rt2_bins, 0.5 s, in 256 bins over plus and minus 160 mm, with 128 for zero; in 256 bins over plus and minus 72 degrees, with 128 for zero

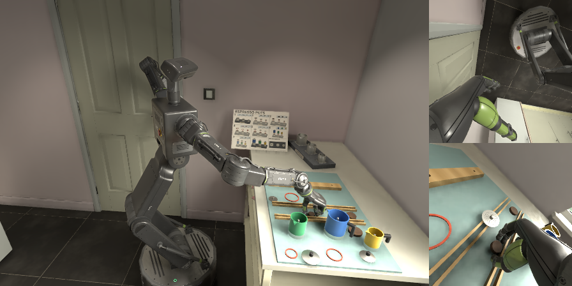R 476 -577 31, 0 1 -100, 94 -33 0, 34, tips 15 22 124, 23 72 125, 6 70 125, -10 40 66, -22 39 59. L 25 379 162, -88 -37 -30, -21 -25 94, 96, tips 15 12 123, 21 -106 124, 4 -106 125, -13 -107 122, -28 -104 102. Base. Camera -306 -1204 785, 38 82 -42, 91 -41 2

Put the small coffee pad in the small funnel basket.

0 128 128 125 128 128 128 227 128 135 126 128 123 127 128 124 127 128 129 126 129 128 126 128 128 128 128 128 128 0 128 128 128 128 128 128 128 128 128 128 128 128 128 128 128 128 128 128
